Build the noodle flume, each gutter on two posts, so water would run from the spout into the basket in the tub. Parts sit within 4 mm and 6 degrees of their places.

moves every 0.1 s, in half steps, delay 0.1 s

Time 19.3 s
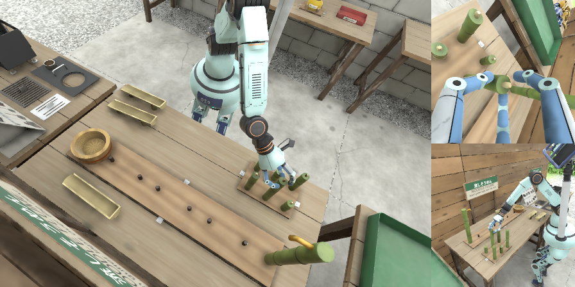C558 R582668321558568456475464410034t500475647i522513647m479512647e528562405

R500500500t500504497i492495495m507495495
Rt500508495i487492492m512492492
Rt500510495m513493493
hold
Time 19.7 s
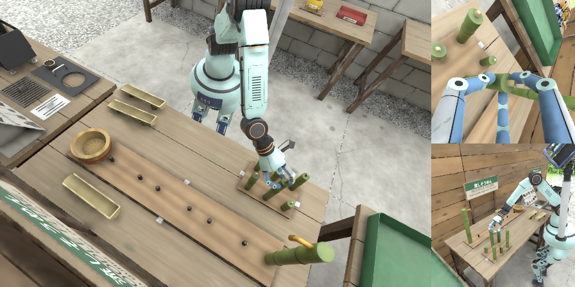C558 R582668321559568456475463410028t500477646i519511646m481510646e529562405

R500500500
Rt500510496m513493494
Ri488494494m513492493
hold
R500496500i487493494
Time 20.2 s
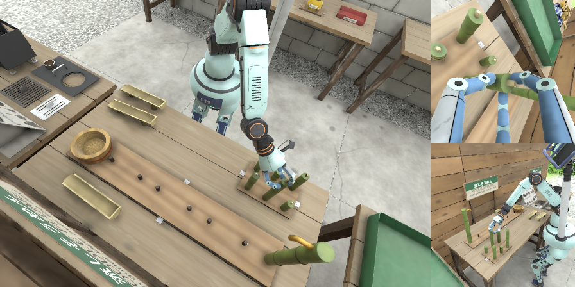C558 R582668321559568456475463410028t500478646i519511645m481511646e529562405

R500478500i488493494
R500458500
R500452500
R500460500
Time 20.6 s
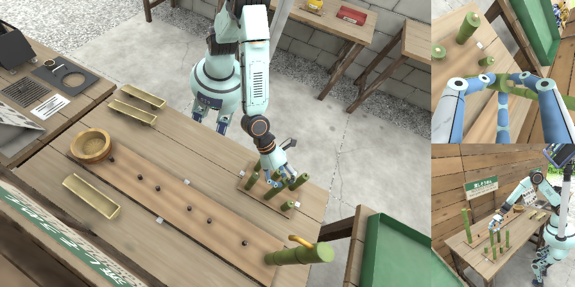C558 R582664320558568456475463410027t500478646i518510645m482510645e528560407

R500478500
hold
hold
R483498480500504500500
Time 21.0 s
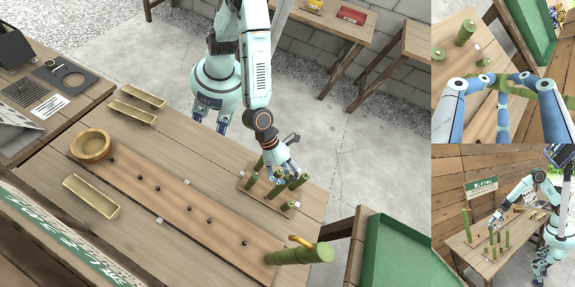C558 R582658321559568456475463410027t500478646i518510645m482510645e528557410

R464498459500510500500
R448498440500516500500
R439496429500520500500
R435496422500522500500t500511495i490493495m512492494
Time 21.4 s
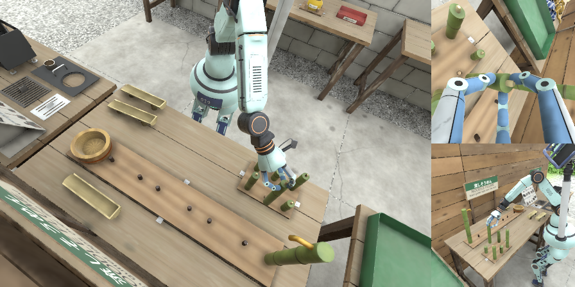C558 R577658314556568453471463412027t500478646i518510645m482510645e526560407

R432494422500522500500
R432496422500520500500
R435496422498520501500
R435496422498522501500
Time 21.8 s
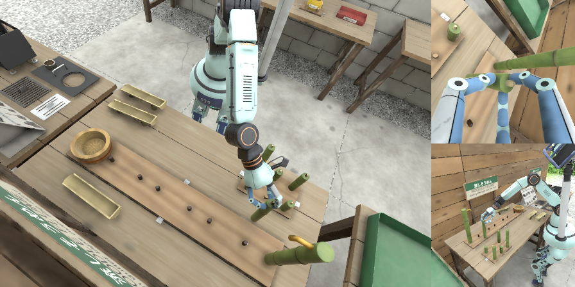C558 R561657295548568445456464418026t500478645i518510645m482510645e522565401

R439496429500520500500
R450498444500516500500m511491494
R466500460498512501500
R483500480
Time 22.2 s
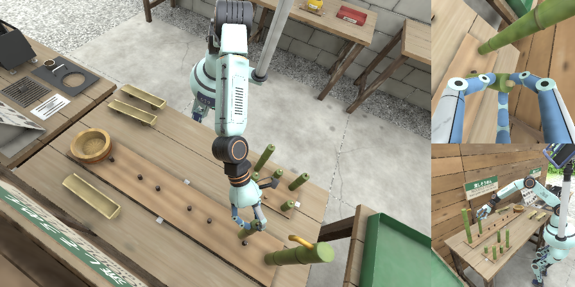C558 R548657280539569439445464425026t500478645i518510645m482510645e519573395

hold
hold
hold
R520500495
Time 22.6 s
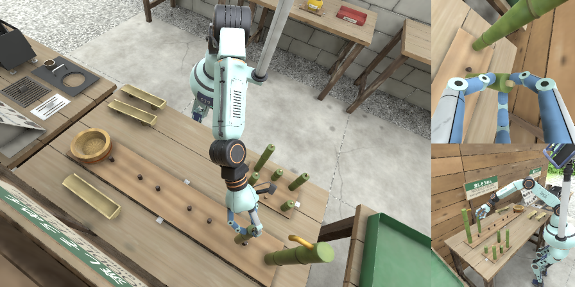C558 R546657277537568437443463426026t500478645i518510645m482510645e519574394

R536500490
R536504490
R528508492
R515514498
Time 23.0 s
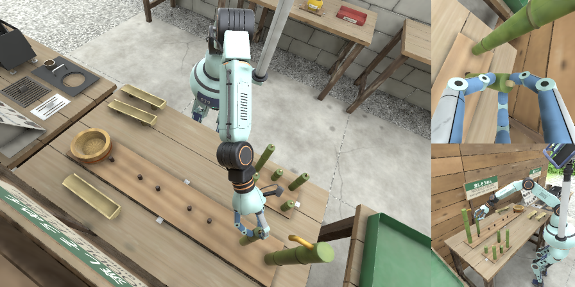C558 R551657275537568437443463426026t500478645i518510645m482510645e521576392

R504518500
R500522500
R499528498
R501530497
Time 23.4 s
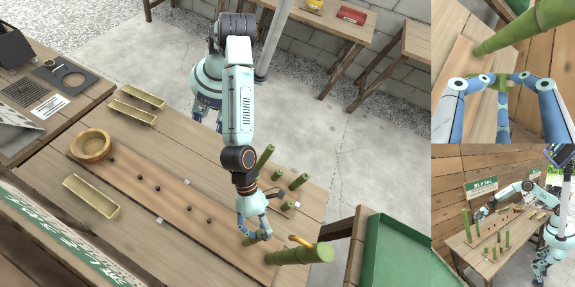C558 R553661275537568437443463426026t500478645i518510645m482510645e522578391

R502530499
R500520500m511490494
hold
hold
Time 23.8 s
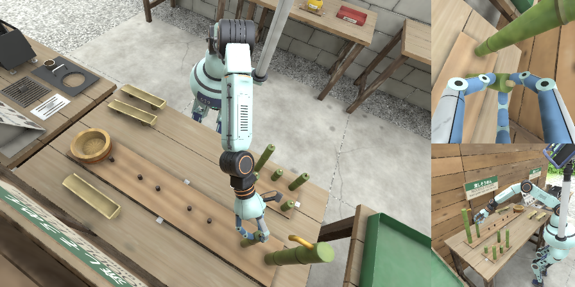C558 R553667275537568437443463426026t500478645i518510645m482510645e522581389

hold
Rt500508497i493494497m508492496
Rt500503499i497498499m503497499
Rt500499500i501501500m499501500
Rt500497500i503502500m497501500
Rt500495500i504502500m496502500
Rt500493500i506504500m493504500
Rt500495501i507504501m494504501
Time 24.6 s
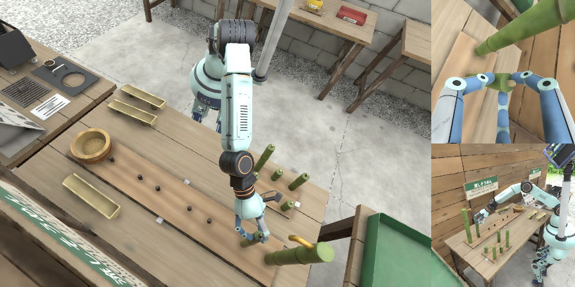C558 R553667275537568437443463426032t500475646i520512645m480511646e522581389

Ri504502501
Ri502501501
hold
hold
R491480517
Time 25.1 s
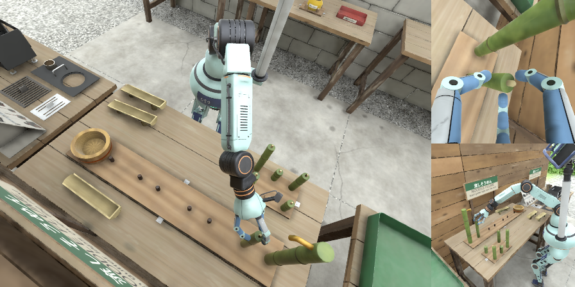C558 R553667275537568437443463426046t500469647i527516647m473515646e522581389

R485460537t500496500i503502500m496502500
R490454564500496500500
R502462585500490500500m497502500
R515470596500488500500
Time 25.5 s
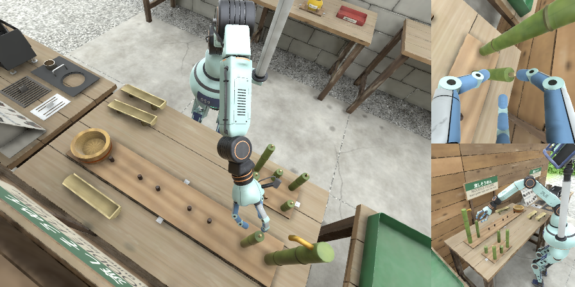C558 R551659285539568438445463425052t500466647i529517647m470517647e521572395

R525478599502486499500
R530484601502484499500
R531484603502484499500
R529486604501484502500
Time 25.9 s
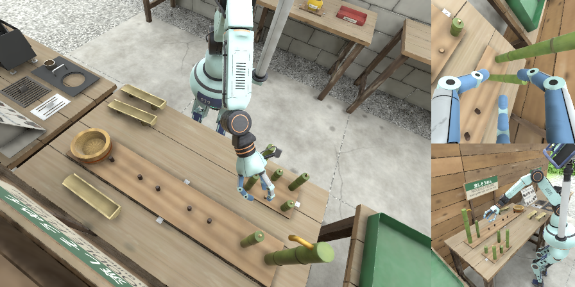C558 R556654307545568442452463420053t500465647i530517647m470517647e520558409

R529486604501484502500
R530490601502484499500
R528496602502484499500
R529504604502484499500
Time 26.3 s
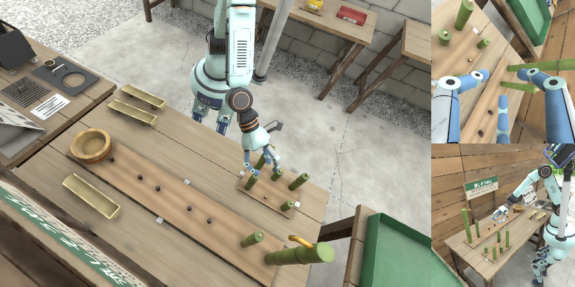C558 R562651329551568447461463416053t500465647i530517647m470517647e521549422

R530512601502484499500
R529528595502484499500
R526540587500486500500
R518536566500490500500
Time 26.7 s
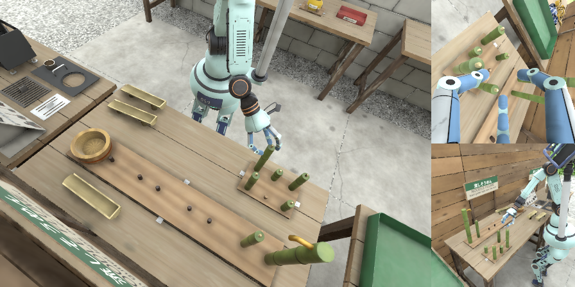C558 R568655351556568453471463412053t500465647i530517647m470517647e521544432

R513528546503492501500
R507516524
R502506508500498500500
hold
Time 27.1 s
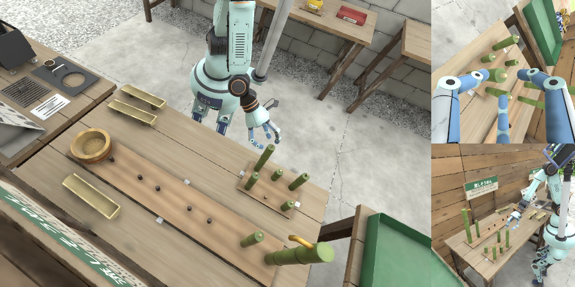C558 R571660360558568456475463410053t500465647i530517647m470517647e521544432

hold
R511518491
R521534485t500506500i495497500m505497500
R525538480t500512500i490494500m510494500
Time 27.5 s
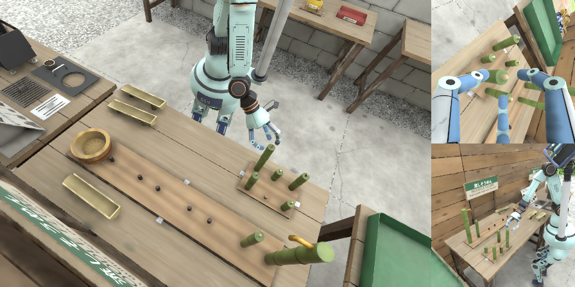C558 R572663359558568456475463410053t500466647i530517647m470517647e522545430

R522532482t500512500i490494500m510494500
R512518493t500512500i489494500m511494500
R503504498t500501499i498499499m502499499
Rt500503498i496497497m505496497
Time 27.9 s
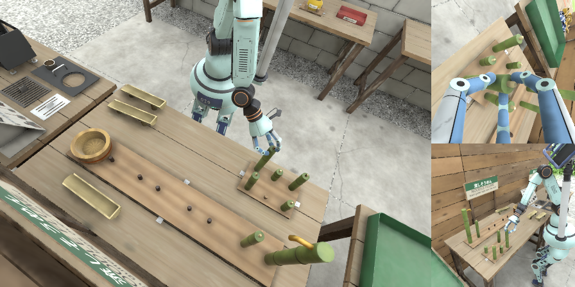C558 R576668356558568456475463410030t500478647i520512647m479513648e525549422

Rt500506496i492495495m509493494
Rt500508496i491495495m510493494
Rt500510496i490495496m512492495
Rt500510496
hold
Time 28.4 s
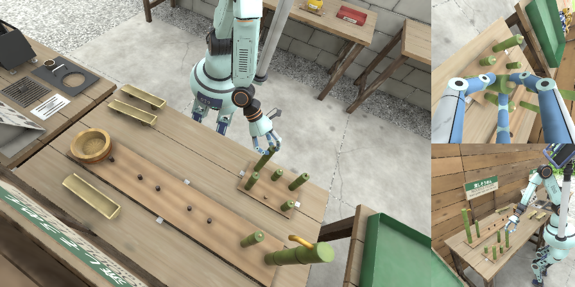C558 R576668356558568456475463410028t500478646i518510645m480512646e525549422

Rt500510496m512491494
Rt500511496i490495496
R500496500i490494496m513491494
R500478500m513490493
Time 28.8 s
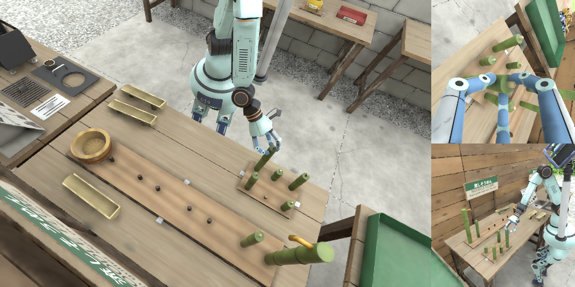C558 R576668356558568456475463410028t500478646i518510645m480512646e525549422

R500458500t500512495i489494495m514490493
R498452501
R498460501m514490492
R500478500t500513494i488493494m515489491
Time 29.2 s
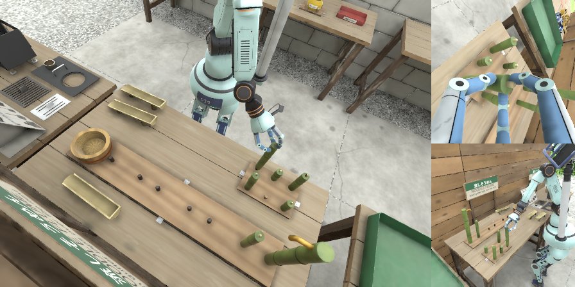C558 R576662356558568456475463410028t500478646i518510645m480511646e524546428

Rm515489492
hold
hold
R477498493500504500500
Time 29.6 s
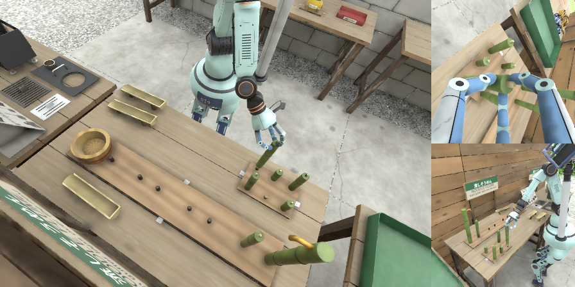C558 R576658356558568456475463410027t500478646i517510645m480511646e523545431

R451498485500508500500
R426496477500512500500
R411496472500516500500
R405496466500518500500
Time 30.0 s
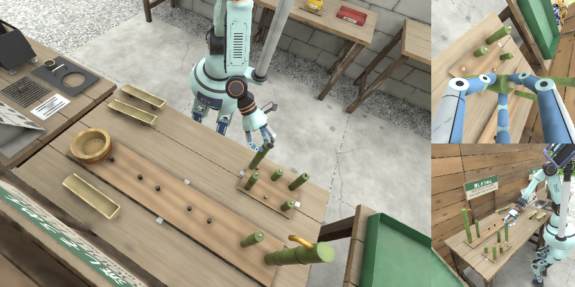C558 R564658352555568452469463412027t500478646i517510645m480511646e520544431

R407496462500518500500
R411496456500518500500
R412496450501518502500i489493495m514488492
R417496443501518502500
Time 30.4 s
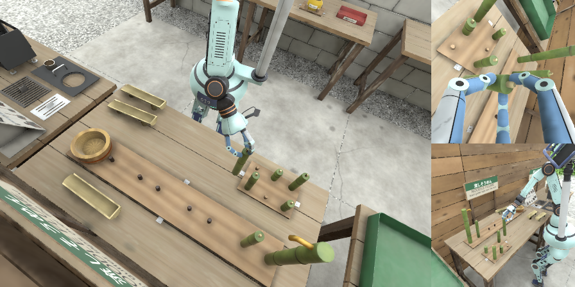C558 R544657343549568445458464417027t500478646i517510645m480511646e515545430

R423498437498520501500
R432498429498520501500
R438498423500518500500
R446498418500518500500
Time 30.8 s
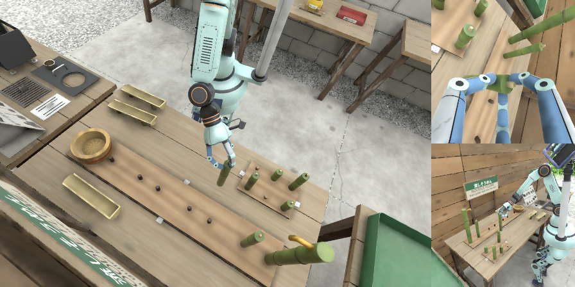C558 R527657328541568439447464424027t500478646i517510645m480511646e511548424

R452500412498518501500
R456500412498518501500
R461498419500516500500
R468498435500514500500
